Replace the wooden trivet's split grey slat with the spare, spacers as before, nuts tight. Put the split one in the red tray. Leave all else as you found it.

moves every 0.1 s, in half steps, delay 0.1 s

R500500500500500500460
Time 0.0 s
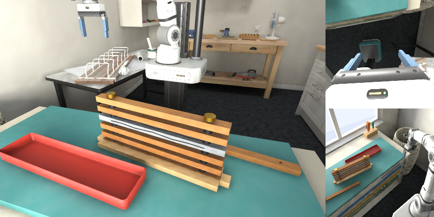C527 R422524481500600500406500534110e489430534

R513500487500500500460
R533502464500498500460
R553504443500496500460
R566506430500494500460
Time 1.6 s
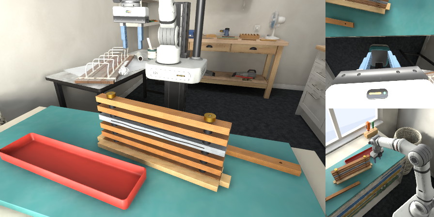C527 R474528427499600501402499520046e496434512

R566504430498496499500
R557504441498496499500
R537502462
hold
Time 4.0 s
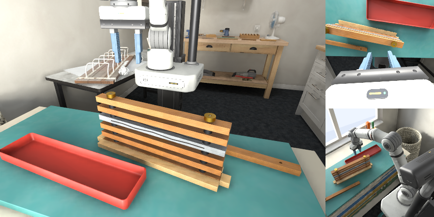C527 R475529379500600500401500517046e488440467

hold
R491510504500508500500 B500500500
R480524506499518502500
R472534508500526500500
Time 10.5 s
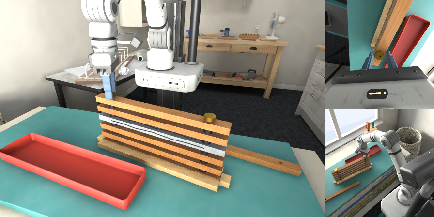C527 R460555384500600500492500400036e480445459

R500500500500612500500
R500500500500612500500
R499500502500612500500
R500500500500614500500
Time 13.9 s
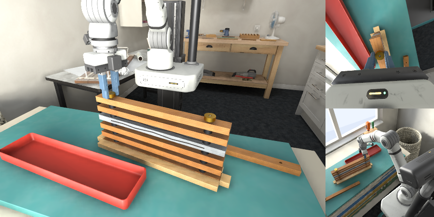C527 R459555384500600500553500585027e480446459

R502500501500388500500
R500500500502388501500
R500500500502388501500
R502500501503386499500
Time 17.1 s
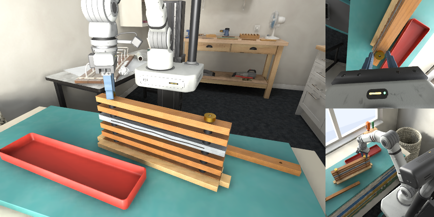C527 R459555384500600500492500400037e480445459

R500500500500612500500
R500500500500612500500
R500500500500612500500
R502498501500612500500
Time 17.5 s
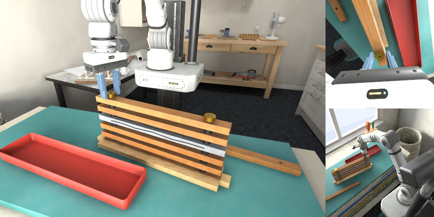C527 R459555384500600500428500431037e480445459

R502500501500612500500
R500500500500614500500
R500500500500614500500
R500500500500612500500
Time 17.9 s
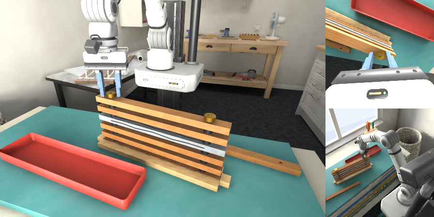C527 R460555384500600500402500518037e480445459

R500500500500612500500
R500498500498612499500
R500498500497612501500
R500500500500612500500
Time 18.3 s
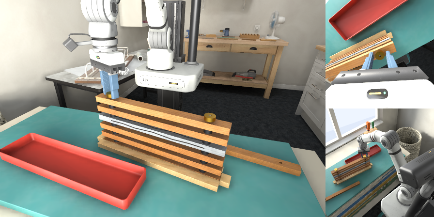C527 R459555384500600500447500585037e480445460

R500500500500614500500
R500500500500614500500
R502498501500612500500
R500500500498612499500
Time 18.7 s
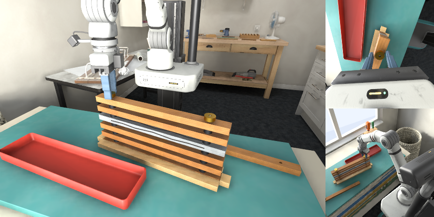C527 R460555384500600500518500598037e480446459

R500500500497612501500
R499500502500612500500
R500498500500606500500
R500500500500566500500
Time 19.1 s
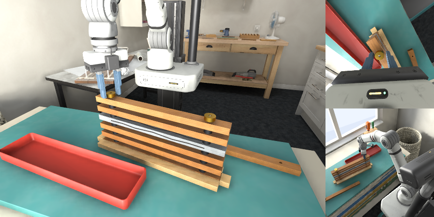C527 R459555384500600500589500546037e480446459

R500500500500524500500
hold
R500500500500500500463
hold
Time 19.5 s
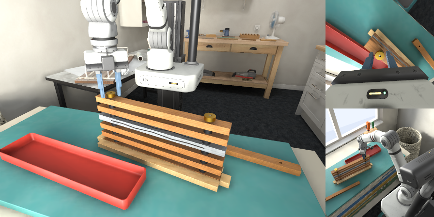C527 R459555384500600500593500536037e480446459

hold
hold
hold
hold
R500500500500454500500
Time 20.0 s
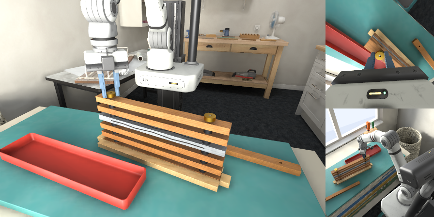C527 R460555384500600500593500536027e480446459

R500500500500406500500
R500500500500388500500
R500500500500388500500
R500500500500388500500
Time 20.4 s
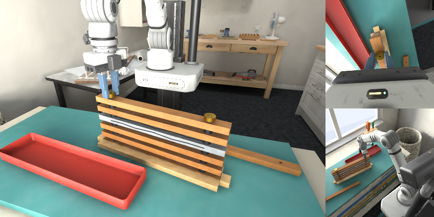C527 R459555384500600500544500590027e480446459

R500500500500388500500
R500500500500388500500
R500500500500386500500
R500500500502386501500
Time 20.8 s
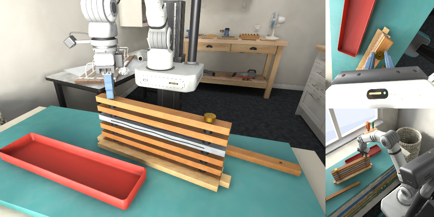C527 R459555384500600500473500596027e480445459

R500500500502388501500
R502500501502388501500
R501500503502386501500
R500500500502386501500
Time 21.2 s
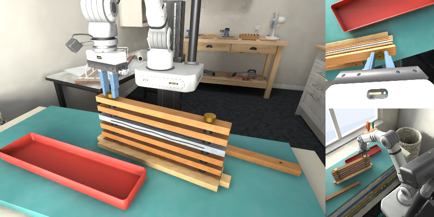C527 R460555384500600500406500534027e480445459

R500500500502388501500
R499500502502388501500
R499500502502388501500
R499500502502388501500
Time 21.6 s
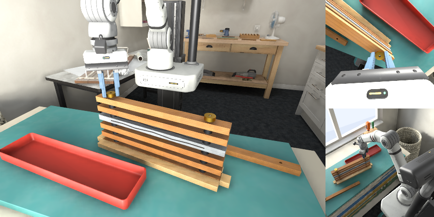C527 R460555384500600500411500454027e480445459

R499500502500386500500
R499500502500386500500
R500500500500388500500
R500500500500388500500
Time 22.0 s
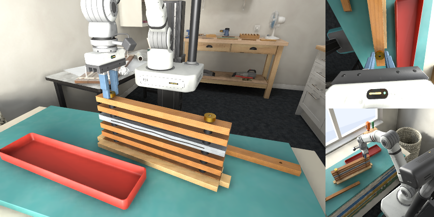C527 R460555384500600500475500403027e480446459

R500500500500386500500
R500502500500386500500
R500502500500388500500
R500502500500388500500
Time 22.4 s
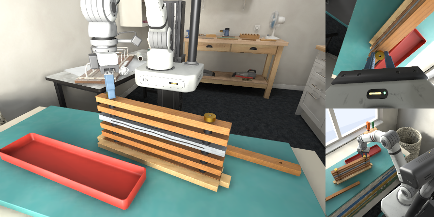C527 R460555384500600500555500417027e480446459

R500500500500396500510
R500500500500434500509
R500498500500474500500
hold
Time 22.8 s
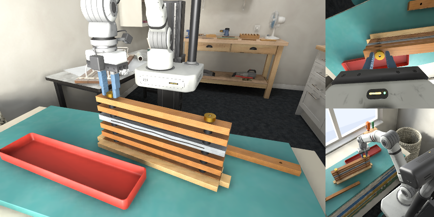C527 R460555384500600500589500453036e480446459

R500498500499508502500
R500500500499548502500
R500500500500588500500
R499500502500608500500
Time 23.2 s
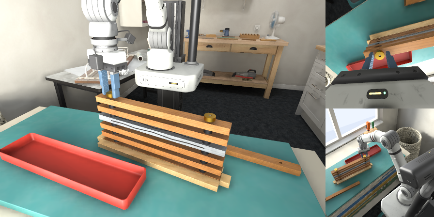C527 R460555384500600500569500428036e480445459

R499500502500612500500
R502498501500614500500
R500498500500614500500
R500500500500612500500
